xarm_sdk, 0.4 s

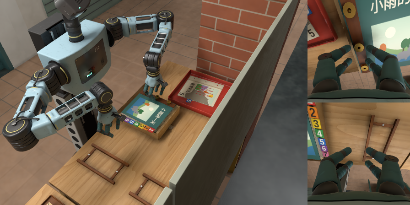R 341 -199 151, 0 0 -100, 8 -100 0, 31, tips 19 -24 131, 19 23 131, -19 24 131, -19 -23 131. L 368 132 96, 0 0 -100, -30 -95 0, 34, tips 19 25 131, 19 -25 131, -19 -25 131, -19 25 131. Base. Camera 901 -709 1048, -38 59 -71, 86 50 -5
right.set_servo_cartesian([340.6, -199.2, 150.6, 180.0, 0.0, 4.4])
right.set_gripper_position(234)
right.move_thumb(18.9, -23.5, 131.1)
right.move_index(18.6, 23.5, 130.6)
right.move_middle(-18.6, 23.7, 131.5)
right.move_ring(-18.6, -22.7, 130.8)
left.set_servo_cartesian([367.8, 132.2, 96.0, 180.0, -0.2, -17.6])
left.set_gripper_position(256)
left.move_thumb(19.0, 24.6, 130.6)
left.move_index(18.6, -25.3, 130.6)
left.move_middle(-18.6, -24.6, 131.1)
left.move_ring(-18.6, 24.7, 131.0)
base.move(0.0, 0.0, 0.0)

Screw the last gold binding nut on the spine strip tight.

right.set_servo_cartesian([340.6, -199.2, 150.5, 180.0, 0.0, 4.4])
right.set_gripper_position(236)
right.move_thumb(18.9, -23.8, 130.7)
right.move_index(18.6, 23.0, 130.5)
right.move_middle(-18.6, 23.4, 130.6)
right.move_ring(-18.6, -22.6, 130.8)
left.set_servo_cartesian([371.7, 114.3, 95.4, 180.1, -0.1, 42.3])
left.set_gripper_position(259)
left.move_thumb(19.0, 25.5, 130.6)
left.move_index(18.6, -25.4, 130.6)
left.move_middle(-18.6, -24.1, 131.1)
left.move_ring(-18.6, 24.1, 131.1)
base.move(0.0, -0.2, 0.0)
